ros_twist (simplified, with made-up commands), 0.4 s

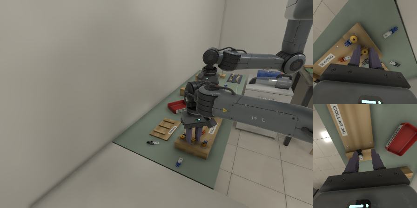R 311 -132 924, 0 0 -100, 100 0 0, 38. L 280 138 859, 0 0 -100, 75 67 0, 27. Base. Camera 139 614 1279, 48 -74 -47, -85 -53 -4

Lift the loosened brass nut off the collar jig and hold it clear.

right_twist: {linear: {x: 0.000, y: 0.000, z: 0.000}, angular: {x: 0.00, y: 0.00, z: 0.00}}
right_gripper: {position: 0.038}
left_twist: {linear: {x: 0.000, y: -0.001, z: 0.000}, angular: {x: 0.00, y: -0.01, z: -2.11}}
left_gripper: {position: 0.027}
cmd_vel: {linear: {x: 0.000, y: 0.000}, angular: {z: 0.000}}
